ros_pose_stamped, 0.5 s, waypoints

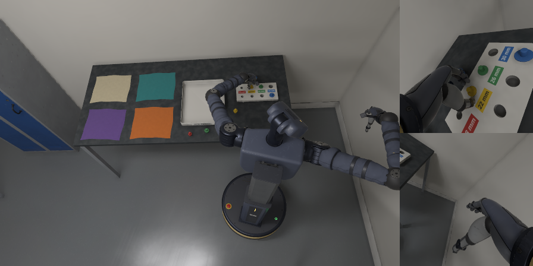R 374 -483 336, 0 0 -100, 100 0 0, 96, tips 15 -12 123, 21 106 124, 4 106 125, -13 107 122, -28 104 102. L 697 204 48, -1 -4 -100, -95 31 -1, 40, tips 15 -19 125, 24 -74 125, 7 -75 125, -10 -40 66, -21 -39 59. Base. Camera -574 76 1734, 42 21 -88, 27 -96 -9
right_pose: {position: {x: 0.3736, y: -0.4830, z: 0.3356}, orientation: {x: -0.707, y: -0.707, z: 0.000, w: 0.001}}
right_gripper: {position: 0.0960}
right_thumb: {thumb_x: 0.0149, thumb_y: -0.0120, thumb_z: 0.1231}
right_index: {index_x: 0.0211, index_y: 0.1056, index_z: 0.1242}
right_middle: {middle_x: 0.0039, middle_y: 0.1062, middle_z: 0.1253}
right_ring: {ring_x: -0.0126, ring_y: 0.1067, ring_z: 0.1216}
right_little: {little_x: -0.0282, little_y: 0.1044, little_z: 0.1022}
left_pose: {position: {x: 0.6973, y: 0.2041, z: 0.0484}, orientation: {x: 0.588, y: -0.809, z: 0.013, w: 0.013}}
left_gripper: {position: 0.0402}
left_thumb: {thumb_x: 0.0152, thumb_y: -0.0192, thumb_z: 0.1246}
left_index: {index_x: 0.0239, index_y: -0.0741, index_z: 0.1253}
left_middle: {middle_x: 0.0067, middle_y: -0.0746, middle_z: 0.1250}
left_ring: {ring_x: -0.0100, ring_y: -0.0403, ring_z: 0.0656}
left_little: {little_x: -0.0215, little_y: -0.0389, little_z: 0.0594}
base: {forward: 0.0000, left: 0.0000, turn_left: 0.000}

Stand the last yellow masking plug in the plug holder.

right_pose: {position: {x: 0.3735, y: -0.4832, z: 0.3355}, orientation: {x: -0.707, y: -0.707, z: 0.000, w: 0.001}}
left_pose: {position: {x: 0.6908, y: 0.2061, z: 0.0769}, orientation: {x: 0.588, y: -0.809, z: 0.013, w: 0.013}}
left_thumb: {thumb_x: 0.0154, thumb_y: -0.0193, thumb_z: 0.1246}
left_index: {index_x: 0.0239, index_y: -0.0742, index_z: 0.1253}
left_middle: {middle_x: 0.0067, middle_y: -0.0747, middle_z: 0.1249}
left_ring: {ring_x: -0.0100, ring_y: -0.0404, ring_z: 0.0659}
left_little: {little_x: -0.0211, little_y: -0.0390, little_z: 0.0592}
